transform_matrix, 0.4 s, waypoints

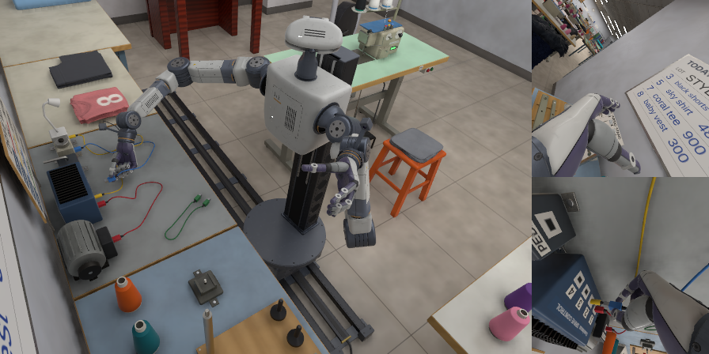R 707 -270 868, 74 67 -9, -12 0 -99, 2, tips 16 34 124, 16 58 125, 6 44 64, -10 42 56, -22 42 52. L 448 433 1268, 96 -23 13, -24 -97 1, 96, tips 15 12 123, 21 -106 124, 4 -106 125, -13 -107 122, -28 -104 102. Base. Camera 940 752 1851, -50 -50 -71, -76 65 8
right matrix: 0.662 -0.119 0.740 0.707 -0.745 0.003 0.667 -0.270 -0.081 -0.993 -0.087 0.868; gripper: 0.002; thumb: 0.016 0.034 0.124; index: 0.016 0.058 0.125; middle: 0.006 0.044 0.064; ring: -0.010 0.042 0.056; little: -0.022 0.042 0.052
left matrix: -0.127 -0.237 0.963 0.448 0.038 -0.972 -0.234 0.433 0.991 0.007 0.132 1.268; gripper: 0.096; thumb: 0.015 0.012 0.123; index: 0.021 -0.106 0.124; middle: 0.004 -0.106 0.125; ring: -0.013 -0.107 0.122; little: -0.028 -0.104 0.102
base: 0.000 0.000 0.000

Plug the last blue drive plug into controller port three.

right matrix: 0.656 -0.124 0.744 0.743 -0.749 0.010 0.662 -0.276 -0.089 -0.992 -0.086 0.848; gripper: 0.000; thumb: 0.016 0.044 0.122; index: 0.017 0.049 0.122; ring: -0.011 0.042 0.057; little: -0.022 0.042 0.051
base: 0.000 -0.001 0.000
